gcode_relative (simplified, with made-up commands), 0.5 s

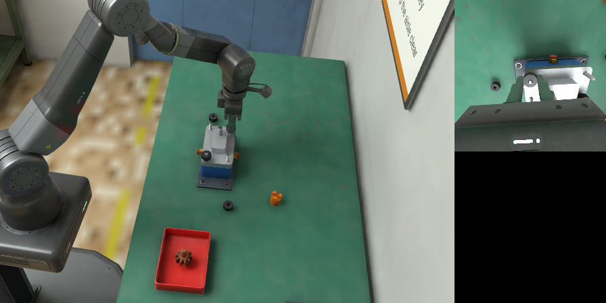R 525 353 104, 0 0 -100, 9 -100 0, 26. Base. Camera 591 -696 1175, -4 66 -75, 99 14 6

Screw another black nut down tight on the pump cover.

G91 G1 X-0.4 Y-0.9 Z-0.2 A0.0 B0.1 C36.0 S41.5
